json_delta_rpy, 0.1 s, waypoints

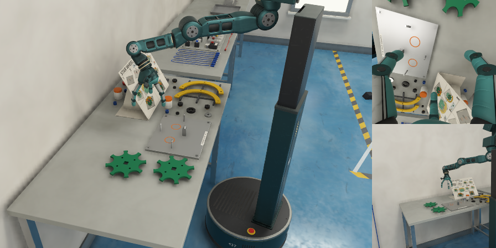R 462 382 224, 0 -1 -100, 100 -5 0, 139, tips 0 -78 153, 67 39 153, -67 39 153. Base. Camera -336 1587 1053, 37 -74 -56, -89 -46 2

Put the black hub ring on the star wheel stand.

{"arm": {"position": {"x": 23.4, "y": -35.9, "z": -36.4}, "rotation": {"roll": -1.7, "pitch": 1.3, "yaw": -11.3}, "grip": 0.78, "thumb": {"thumb_x": 0.0, "thumb_y": 10.4, "thumb_z": -0.1}, "index": {"index_x": -12.8, "index_y": -7.2, "index_z": -0.1}, "middle": {"middle_x": 12.8, "middle_y": -7.2, "middle_z": -0.1}}}
